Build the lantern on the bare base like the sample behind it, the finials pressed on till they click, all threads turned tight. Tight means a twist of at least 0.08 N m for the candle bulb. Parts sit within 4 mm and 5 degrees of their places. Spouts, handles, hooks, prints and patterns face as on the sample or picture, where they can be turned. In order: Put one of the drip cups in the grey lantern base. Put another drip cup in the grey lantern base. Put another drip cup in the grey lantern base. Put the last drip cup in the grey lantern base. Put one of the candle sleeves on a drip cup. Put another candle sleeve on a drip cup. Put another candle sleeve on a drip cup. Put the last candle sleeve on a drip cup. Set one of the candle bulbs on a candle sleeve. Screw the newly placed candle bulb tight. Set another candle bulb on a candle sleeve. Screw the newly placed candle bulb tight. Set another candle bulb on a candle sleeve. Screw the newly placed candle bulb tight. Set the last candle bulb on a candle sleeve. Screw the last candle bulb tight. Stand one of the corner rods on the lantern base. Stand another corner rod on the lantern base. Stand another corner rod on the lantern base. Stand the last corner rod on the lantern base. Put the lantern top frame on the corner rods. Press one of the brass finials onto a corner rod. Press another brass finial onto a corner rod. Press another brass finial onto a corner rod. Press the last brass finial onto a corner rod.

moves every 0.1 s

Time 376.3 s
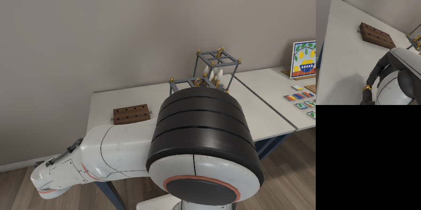C542 R442660330500600505533495594002t524548654i526581656m509561594r486558584l470558576e515535277 E486543

R538463509500516500500
R546461511500521500500m500501497r500501497l500501497
R550459512500524499500
R550460512500527499500
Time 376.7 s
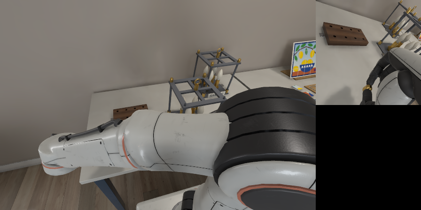C542 R461643334500600505561496579002t524548654i526581656m509562591r486558581l469559573e531533274 E486543

R550462512500529499500m500502498r499502499
R551464512499529498500
R553464512499529498500
R553465513500528497500r500502499
